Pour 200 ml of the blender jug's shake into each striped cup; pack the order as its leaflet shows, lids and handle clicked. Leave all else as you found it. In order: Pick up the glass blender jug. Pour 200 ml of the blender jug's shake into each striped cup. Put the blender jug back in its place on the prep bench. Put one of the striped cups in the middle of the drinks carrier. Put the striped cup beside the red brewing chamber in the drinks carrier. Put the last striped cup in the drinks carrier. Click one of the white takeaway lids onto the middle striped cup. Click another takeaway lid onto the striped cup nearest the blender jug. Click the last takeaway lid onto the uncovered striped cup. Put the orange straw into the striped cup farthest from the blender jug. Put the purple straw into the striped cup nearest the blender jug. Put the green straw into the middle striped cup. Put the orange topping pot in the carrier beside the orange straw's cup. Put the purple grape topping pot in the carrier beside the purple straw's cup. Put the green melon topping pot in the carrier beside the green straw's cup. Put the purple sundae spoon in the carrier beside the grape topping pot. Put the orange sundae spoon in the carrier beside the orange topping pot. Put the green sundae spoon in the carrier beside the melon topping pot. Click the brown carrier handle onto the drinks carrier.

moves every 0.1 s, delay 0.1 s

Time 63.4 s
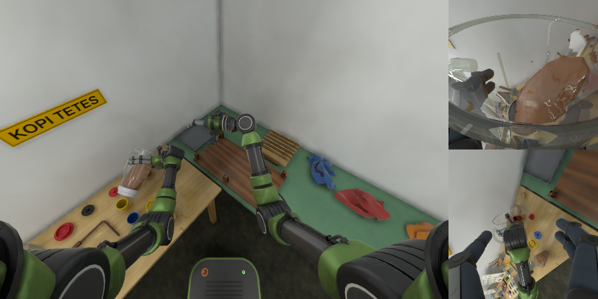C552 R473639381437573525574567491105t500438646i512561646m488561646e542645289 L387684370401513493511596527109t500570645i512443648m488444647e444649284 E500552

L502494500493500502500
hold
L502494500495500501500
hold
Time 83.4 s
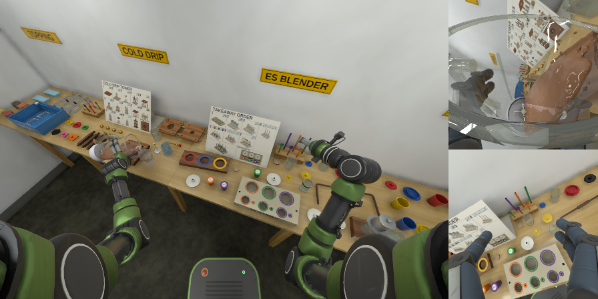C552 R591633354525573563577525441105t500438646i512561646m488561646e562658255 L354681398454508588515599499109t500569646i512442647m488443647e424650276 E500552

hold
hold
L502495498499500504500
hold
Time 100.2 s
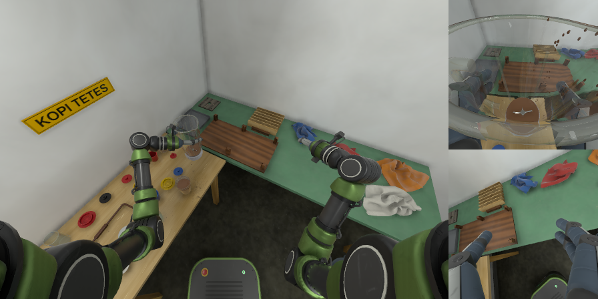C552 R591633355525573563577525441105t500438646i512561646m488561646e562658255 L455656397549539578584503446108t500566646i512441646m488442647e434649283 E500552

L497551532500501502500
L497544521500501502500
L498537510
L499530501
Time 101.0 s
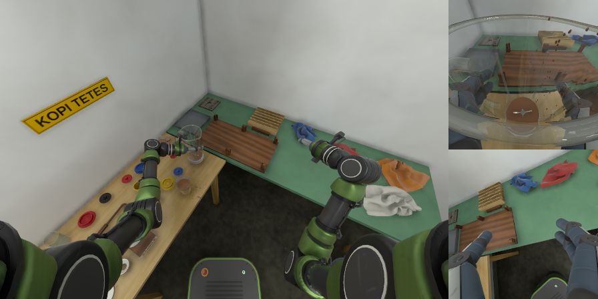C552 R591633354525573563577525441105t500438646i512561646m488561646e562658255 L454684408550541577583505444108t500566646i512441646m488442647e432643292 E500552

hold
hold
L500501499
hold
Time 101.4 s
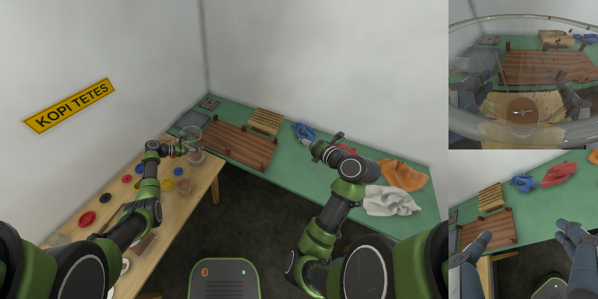C552 R591633355525573563577525441105t500438646i512561646m488561646e561658255 L454684409549541577583505444108t500567646i512441646m488442647e432643293 E500552

L500502499t500469504i500529500m500528500
Lt500490502i500510501m500510501
L499501499t500501500i500499500m500499500
L499501498t500502500i500498500m500498500
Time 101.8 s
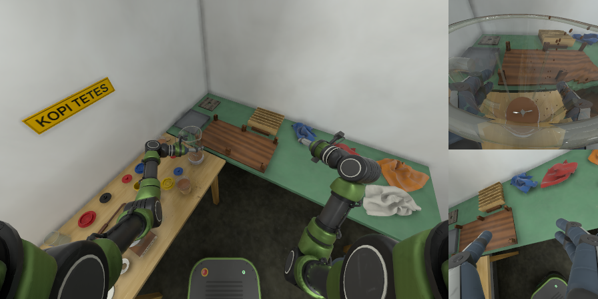C552 R591633355525573563577525441105t500438646i512561646m488561646e561658256 L454684409549541577583505444110t500568645i512440646m488441647e432643293 E500552

Lt500502501i500497500m500497500
L499500498t500502501i500496500m500496500
L498499497t500503501i500489500m500489500
L496497494t500503501i500488500
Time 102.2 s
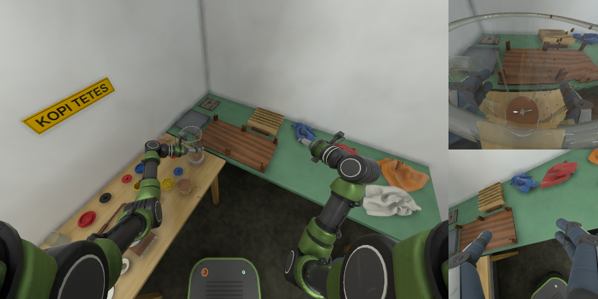C552 R591633355525573563577525441105t500438646i512561646m488561646e562658255 L454684408549541577583505444120t500574645i512436646m488437647e432644293 E500552

L494495490499500499500i500492500
L490491485i500499500
L487488479i500502501
L484486474t500498501
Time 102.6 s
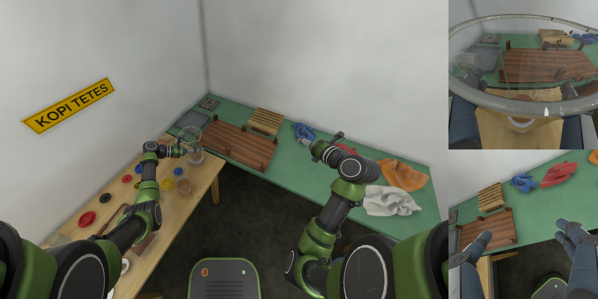C552 R591633355525573563577525441105t500438646i512561646m488561646e561658255 L451682405549541576583504444126t500577645i512427646m488428647e432646288 E500552

L482485471t500499500i500501500
L482484470t500497500i500501500
L483484472
L488489480
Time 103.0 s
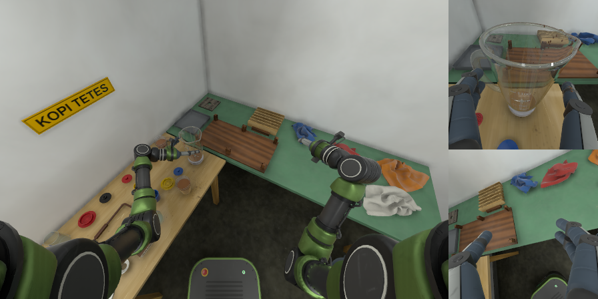C552 R591633355525573563577525441105t500438646i512561646m488561646e562658255 L446678396550542576583504444126t500575646i512428647m488428647e431649282 E500552

hold
hold
hold
hold
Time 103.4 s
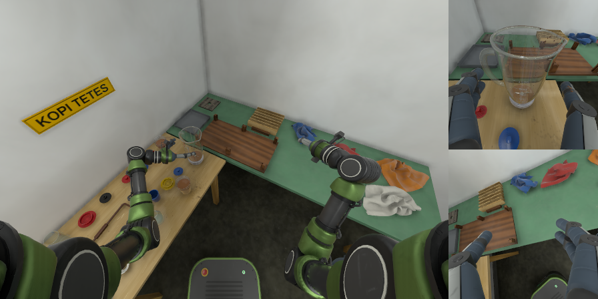C552 R591633355525573563577525441105t500438646i512561646m488561646e562658255 L443676392550541576583503444126t500573646i512428647m488428647e431651278 E500552

hold
L499499499
hold
L499500499
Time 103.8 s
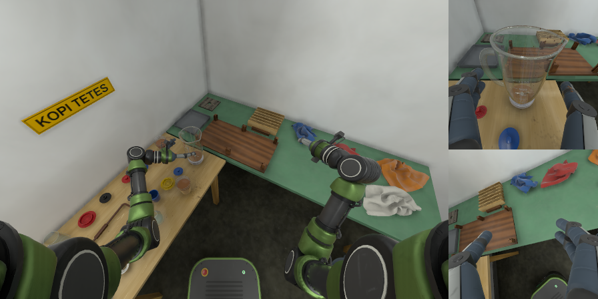C552 R591633355525573563577525441105t500438646i512561646m488561646e562658255 L443676392550541576583503444126t500573646i512428647m488428647e431651278 E500552

hold
hold
hold
L501500493495495500500t500497500i500504500m500504500
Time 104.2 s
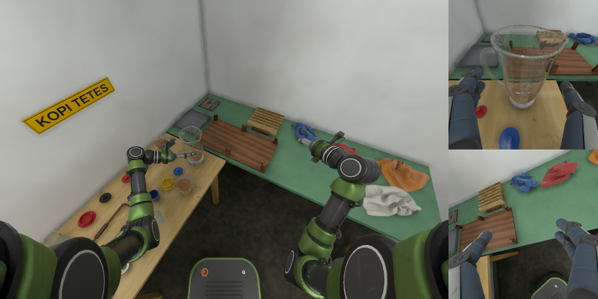C552 R591633355525573563577525441105t500438646i512561646m488561646e562658255 L443676392550541576583503444126t500573646i512428647m488428647e431651278 E500552

L501502486489490500500t500489500i500511500m500511500
L502503478482484500500t500491503i500507502m500507502
L503504473478480499500t500500499i500501500m500501500
L503504471476478499500t500498499i500503500m500503500
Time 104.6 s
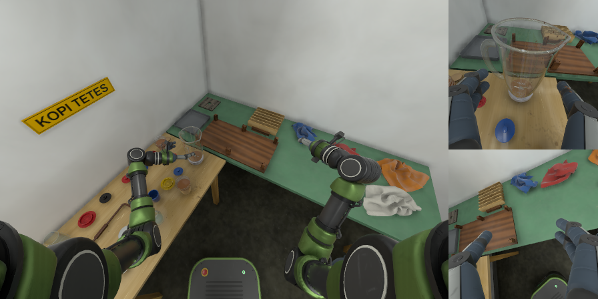C552 R591633355525573563577525441105t500438646i512561646m488561646e562658255 L443677387540552575589496455111t500564647i512436648m488436648e435654270 E500552

L503505471475477499500t500500498i500502499m500502499
L502505472475477499500t500498499i500502499m500503499
L503506472475477499500t500495501i500503500m500503500
L502506472475477499500t500478502i500516502m500516502
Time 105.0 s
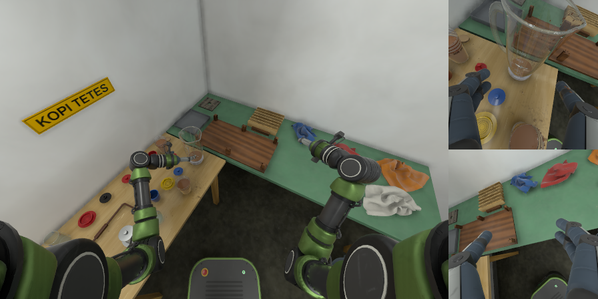C552 R591633355525573563577525441105t500438646i512561646m488561646e562658256 L443679377521573565598486484108t500564646i512438647m488439647e439657262 E500552

L502506472475477498500t500495501i500503501m500503501
L502506472475477498500t500504498i500497499m500497499
L502505472475477499500t500511498
L502506472474477499500
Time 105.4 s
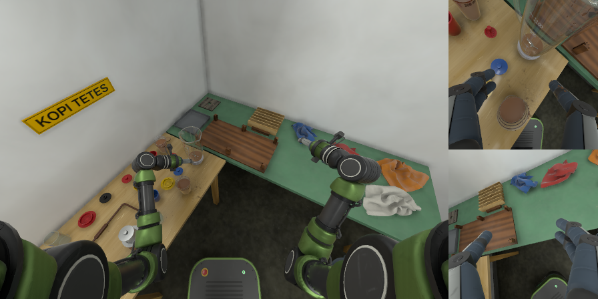C552 R591633355525573563577525441105t500438646i512561646m488561646e562658256 L444682369509588547598484511094t500556647i512444648m488444648e441657259 E500552

L501506472474477499500
L501506474475477499500
L501506475477479499500
L501505479481483499500
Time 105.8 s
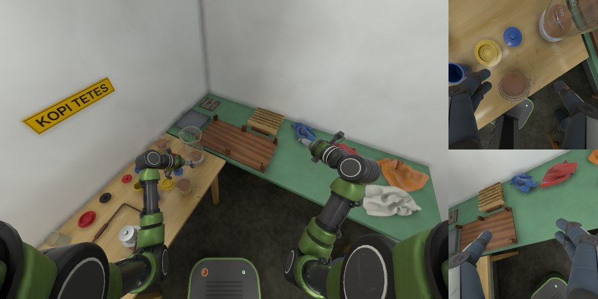C552 R591633355525573563577525441105t500438646i512561646m488561646e562658256 L444685358500599517589492545105t500562646i512439647m488439647e442657260 E500552

L501503484485487499500
L500502491491492500500
hold
hold
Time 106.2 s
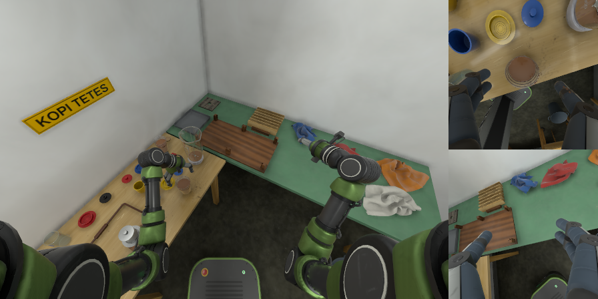C552 R591633355525573563577525441105t500438646i512561646m488561646e562658256 L444686353500600500581500558106t500562646i512439647m488439647e442657261 E500552

hold
hold
L500499499
hold
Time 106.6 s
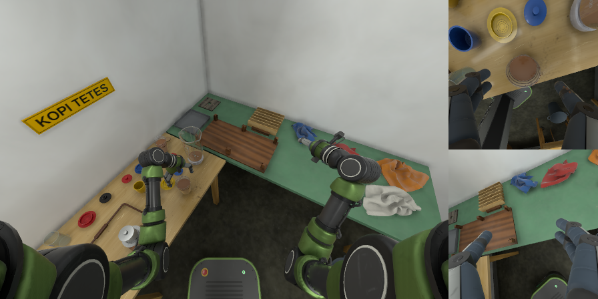C552 R591633355525573563577525441105t500438646i512561646m488561646e562658256 L444686353500600500581500559106t500562646i512439647m488439647e442657261 E500552

hold
L500508498t500495500i500505500m500505500
L501518498501500499500
L501527498i500505500m500505500
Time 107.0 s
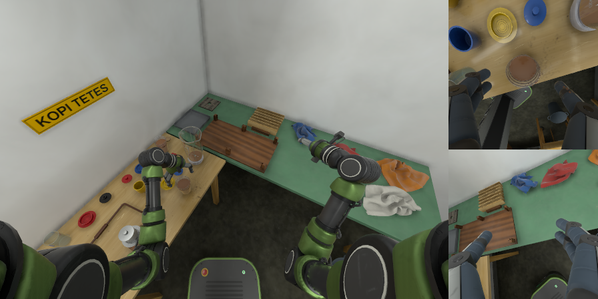C552 R591633355525573563577525441105t500438646i512561646m488561646e562658255 L444687352500600500581500558101t500560646i512441647m488441646e442657260 E500552

L501530499t500496500i500505500m500505500
L500528499t500495500i500505500m500505500
L500524498i500505500m500506500
L500517499t500495500i500505500m500506500
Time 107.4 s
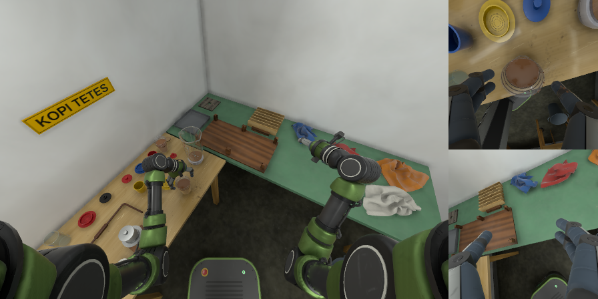C552 R591633355525573563577525441105t500438646i512561646m488561646e562658256 L445697352501600500581499558090t500554646i512447646m488447646e442658257 E500552

L500512499t500495500i500505500m500506500
Lt500495500i500505500m500505500
Lt500495500i500505500m500505500
Lt500495500i500505500m500505500
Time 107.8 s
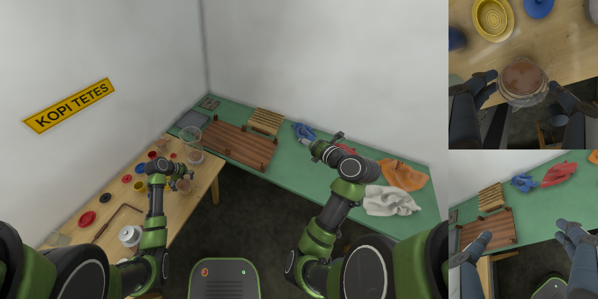C552 R591633355525573563577525441105t500438646i512561646m488561646e562658256 L445702352500600500581499558079t500549646i512452646m488454646e442658257 E500552

Lt500495500i500505500m500505500
Lt500495500i500505500m500505500
Lt500495500i500505500m500505500
Lt500495500i500505500m500500501
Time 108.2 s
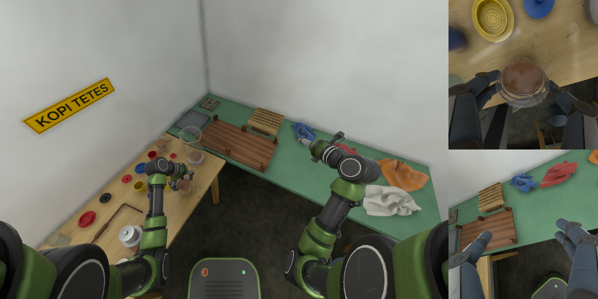C552 R591633355525573563577525441105t500438646i512561646m488561646e562658256 L445702352500600501581499558069t500544646i512457646m488458646e442658257 E500552

Lt500498500i500502500m500502500
Lt500494500i500504500m500505500
Lt500491499i500507500m500509499
hold
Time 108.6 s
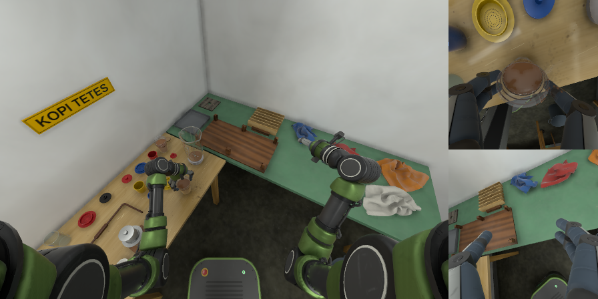C552 R591633355525573563577525441105t500438646i512561646m488561646e562658256 L445702352500600501581499558067t500542646i512458647m488459647e442658257 E500552

L500497499t500491499i500509499m500509499
L499483499
L496467499500499500500
L482454497500496500500
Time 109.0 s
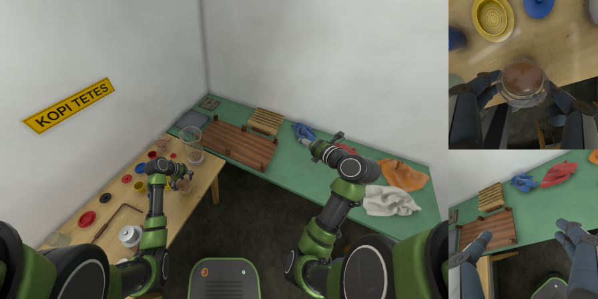C552 R591633355525573563577525441105t500438646i512561646m488561646e562658255 L445699352500600500581499559064t500541646i512459646m488460646e442658257 E500552

L466452493500492500500
L448460488500489500500
L436470485500486500500
L430478483499485500500
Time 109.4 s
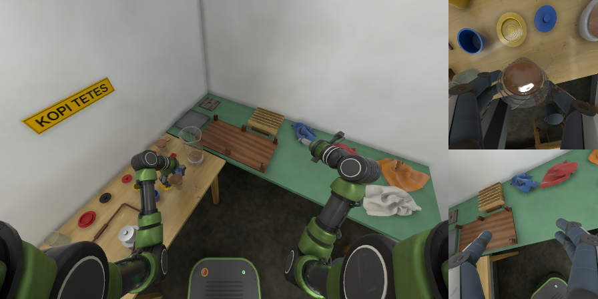C552 R590633355525573563577525441105t500438646i512561646m488561646e561658255 L432684350501600501575499566064t500541646i512459646m488460646e439657259 E500552

L428482483499484500500
L428483484499484501500
L428483484500484501500
L428482484500484501500
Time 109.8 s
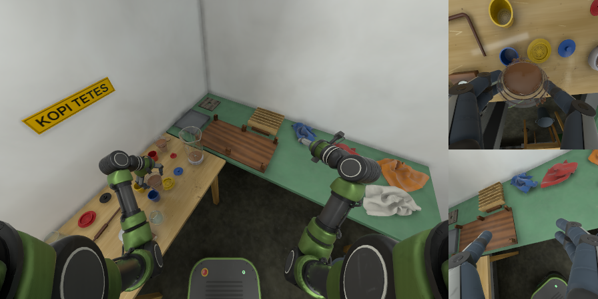C552 R591633355525573563577525441105t500438646i512561646m488561646e562658256 L408678344501600500561499579064t500541646i512459646m488460646e434657261 E500552

L427482484500484501500
L428482484500484501500
L428482484500484501500
L429483483500485501500
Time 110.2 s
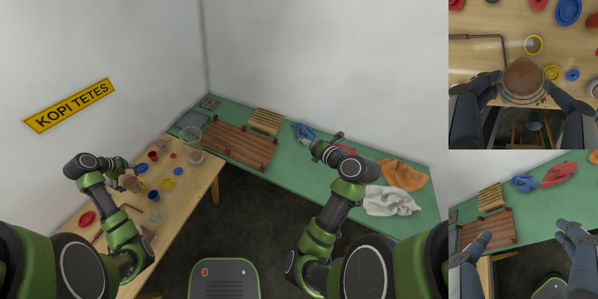C552 R591633355525573563577525441105t500438646i512561646m488561646e562658256 L386673340501600501547499588064t500541646i512459646m488460646e427655264 E500552

L431483484499485501500
L439485486500487501500
L451486489500489500500
L470491492500493500500
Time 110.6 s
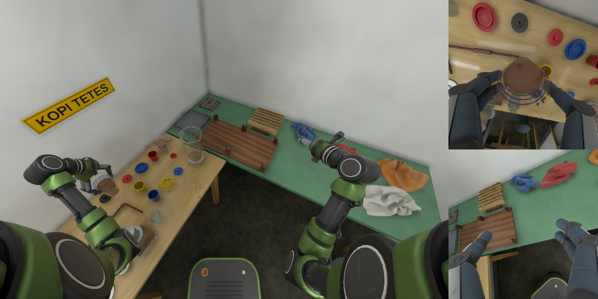C552 R591633355525573563577525441105t500438646i512561646m488561646e562658256 L360667334500600501529499596064t500541646i512459646m488460646e413650268 E500552

L486494496
hold
L501498499500500501500
hold
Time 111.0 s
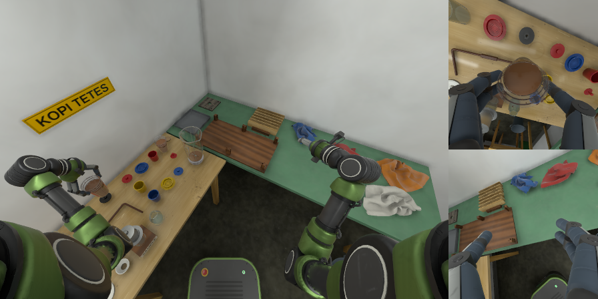C552 R591633355525573563577525441105t500438646i512561646m488561646e562658256 L354666333501600500525500597064t500541646i512459646m488460646e411649269 E500552

hold
B501499505
B502498513
B504496523
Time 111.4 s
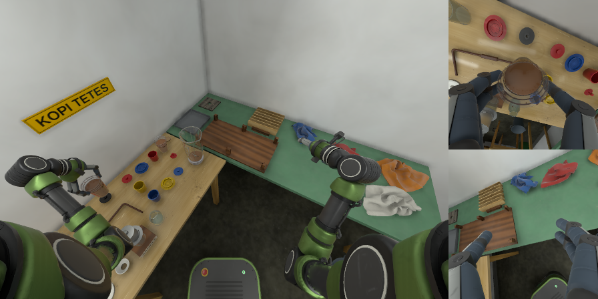C552 R591633355525573563577525441105t500438646i512561646m488561646e562658256 L354666333500600500525500597064t500541646i512459646m488460646e411649268 E500552

B507495533
B509493542
B511492550
B512491558
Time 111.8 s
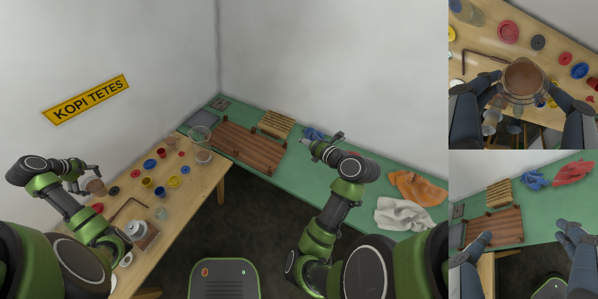C552 R591633355525573563577525441105t500438646i512561646m488561646e562658258 L354666333500600500525500597064t500541646i512459646m488460646e411649268 E500552

B513490565
B514489571
B516488576
B517487581
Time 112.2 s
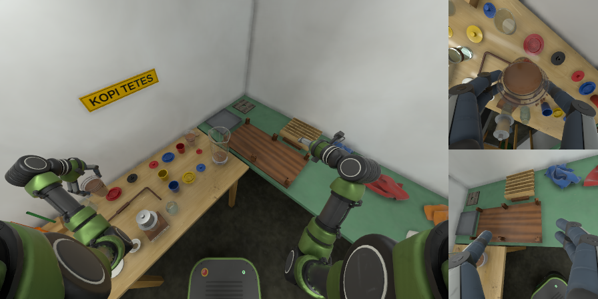C552 R591633355525573563577525441105t500438646i512561646m488561646e562658258 L354666333500600500525500597064t500541646i512459646m488460646e411649267 E500552

B517487584
B517487585
B518487585
B518486585
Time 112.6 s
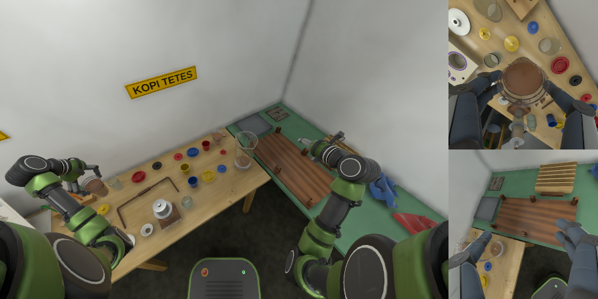C552 R591633355525573563577525441105t500438646i512561646m488561646e561658258 L354666333500600500525500597064t500541646i512459646m488460646e410649267 E500552

B517487584
B517487581
B516488576
B515489571
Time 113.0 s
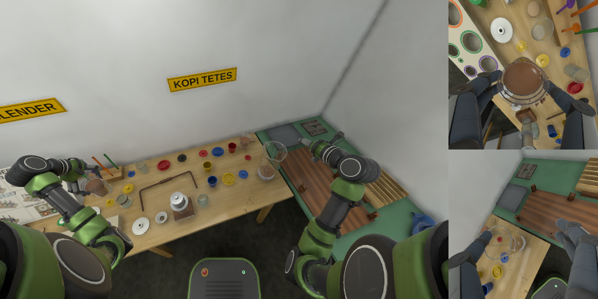C552 R591633355525573563577525441105t500438646i512561646m488561646e562658258 L354666333500600500525500597064t500541646i512459646m488460646e411649267 E500552

B513490565
B512491559
B510492551
B509493542
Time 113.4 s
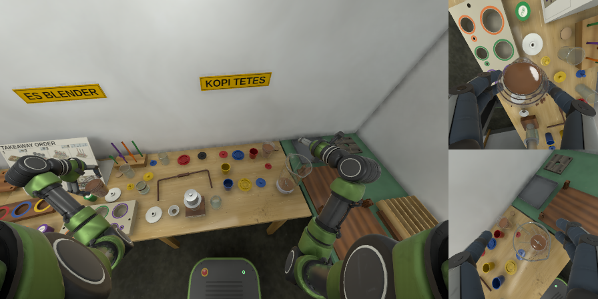C552 R591633355525573563577525441105t500438646i512561646m488561646e562658257 L354666333500600500525500597064t500541646i512459646m488460646e411649267 E500552

B507494533
B505496524
B502498514
hold
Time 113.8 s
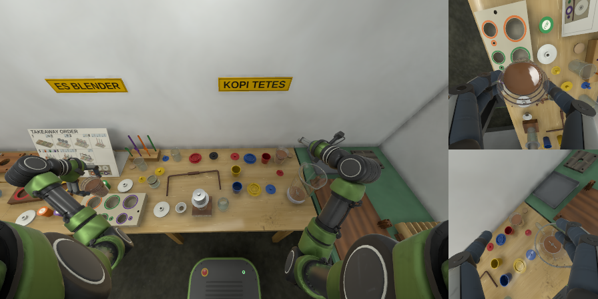C552 R591633355525573563577525441105t500438646i512561646m488561646e562658255 L354666333500600500525500597064t500541646i512459646m488460646e411649268 E500552

hold
hold
hold
hold
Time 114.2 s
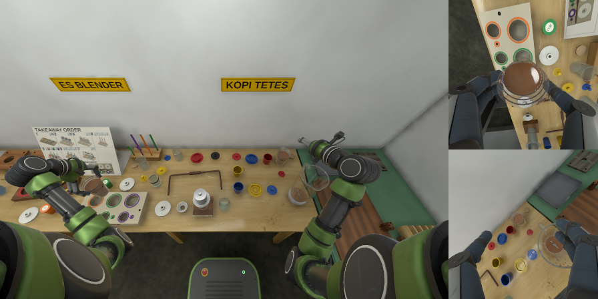C552 R591633355525573563577525441105t500438646i512561646m488561646e562658256 L354666333500600500525500597064t500541646i512459646m488460646e411649269 E500552

L501512500
L501526499
L501541499
L500546499
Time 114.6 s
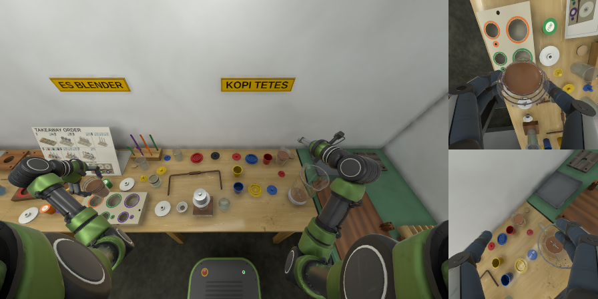C552 R591633355525573563577525441105t500438646i512561646m488561646e562658255 L354672333500600500525500597064t500541646i512459646m488460646e413650267 E500552

L500541500
L500532500
L501517500
L501507499
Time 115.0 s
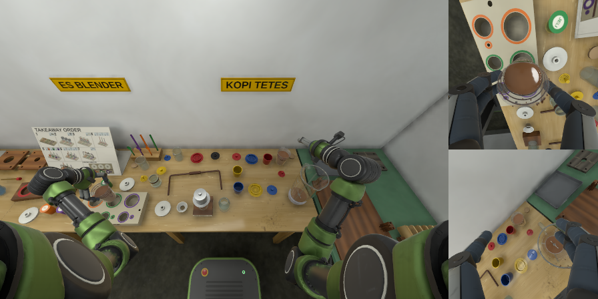C552 R591633355525573563577525441105t500438646i512561646m488561646e562658256 L354685333500600500525500597064t500541646i512459646m488460646e416651265 E500552

hold
hold
hold
hold
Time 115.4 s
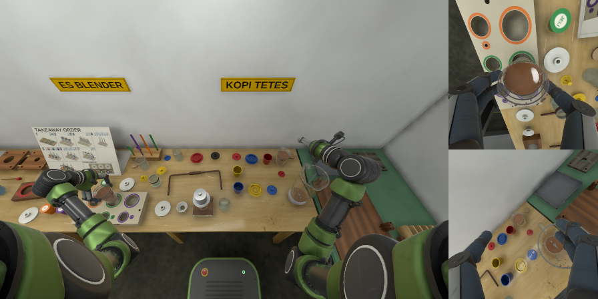C552 R591633355525573563577525441105t500438646i512561646m488561646e562658256 L354687333500600500525500597064t500541646i512459646m488460646e416652265 E500552

hold
L500502499
L500507498
L500511498
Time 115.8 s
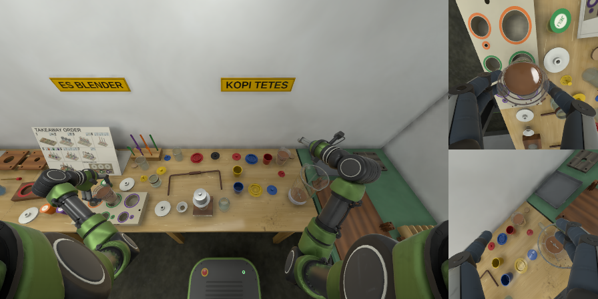C552 R591633355525573563577525441105t500438646i512561646m488561646e562658256 L354687333500600500525500597064t500541646i512459646m488460646e416652265 E500552

L500513498
L501514499500500501500
L501516499
L501517499
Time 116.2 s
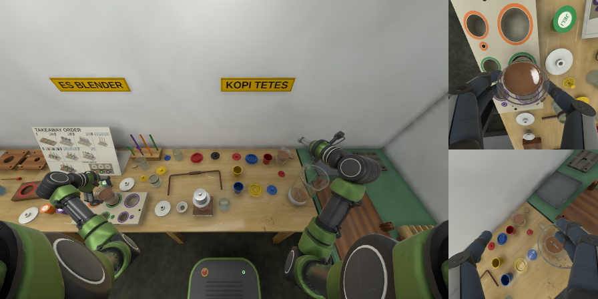C552 R591633355525573563577525441105t500438646i512561646m488561646e562658256 L354692333500600500525500597064t500541646i512459646m488460646e417652264 E500552

L501517499
L500513499
L501509499
L500504500
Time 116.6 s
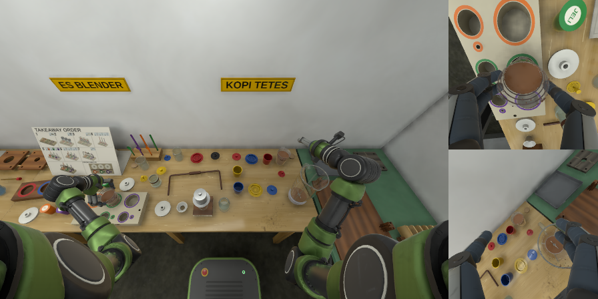C552 R591633355525573563577525441105t500438646i512561646m488561646e562658256 L354698333500600500525500597064t500541646i512459646m488460646e418653264 E500552

L501502499
hold
L501499499
hold
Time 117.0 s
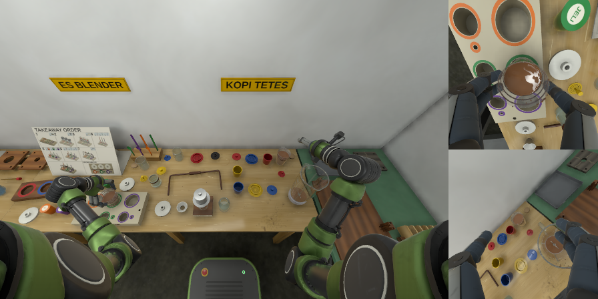C552 R591633355525573563577525441105t500438646i512561646m488561646e562658256 L354700333500600500525500597064t500541646i512459646m488460646e418653264 E500552

hold
hold
R504511513495504505500 Lt500493500i500505500m500505500
R507524529490508511500 Lt500498500i500502500m500502500
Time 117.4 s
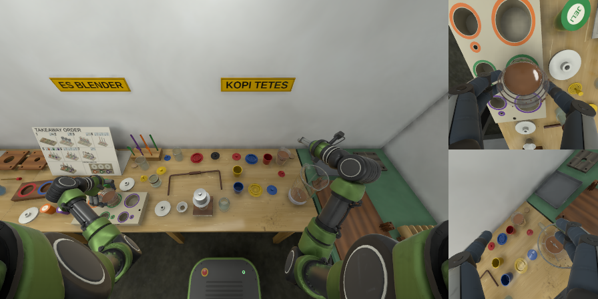C552 R591633355525574563577525441105t500438646i512561646m488561646e562658256 L354700333499600500525500597064t500541646i512459646m488460646e418653264 E500552

R509539546484512516500 L501498500t500501500i500499500m500499500
R508547556482514518500 L501497500t500502500i500498500m500498500
R506551560480516518500 Lt500503500i500497500m500497500
R504553561480517517500 L500494499t500504500i500496500m500496500
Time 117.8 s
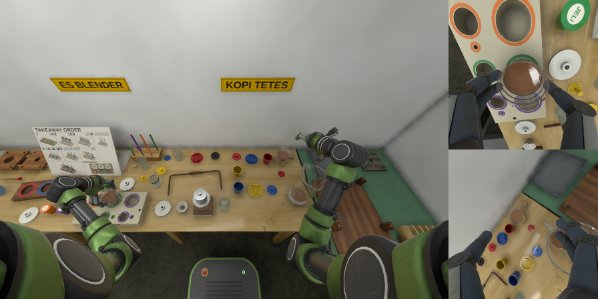C552 R593647370518587545563525426105t500438646i512561646m488561646e567654271 L354699333499600500525500597068t500543646i512457646m488458647e418653264 E500552

R501556559480517516500 L501483499t500510500i500490500m500489500
R498558556481517514500 L504469500501501501500t500508500i500492500m500491500
R495561550481517512500 L515454504505504503500i500495500m500494500
R494562544482516509500 L528447508508508506500
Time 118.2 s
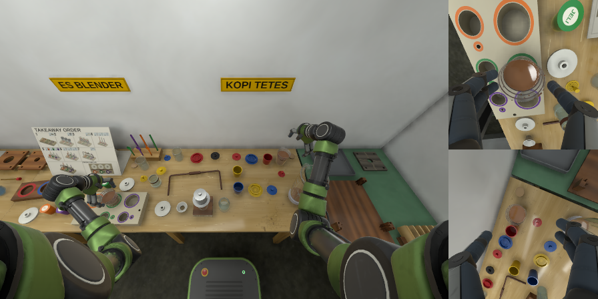C552 R593667390507598520542515411105t500438646i512561646m488561646e571645289 L354693333499600501525500597085t500552646i512449647m488449647e418653263 E500552

R494554532485513506500 L541445512512511509500
R495542521489509504500 L549446515514513511500
R497525509494505502500 L553447516516514512500
L553448516517515512500
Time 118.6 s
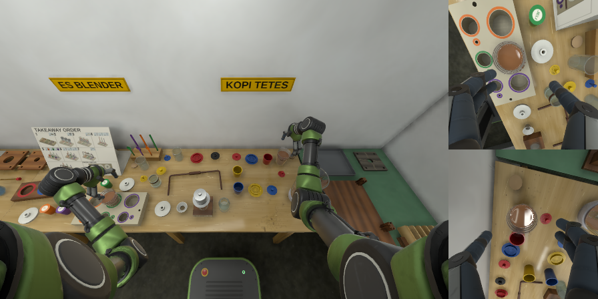C552 R591685400500600501528501404105t500438646i512561646m488561646e572637300 L368674338489598516538490592087t500552646i512449647m488448647e427656259 E500552

L552448517517515512500
R500499499 L552449517516515512500
L552449518516515512500
L552449517516515511500
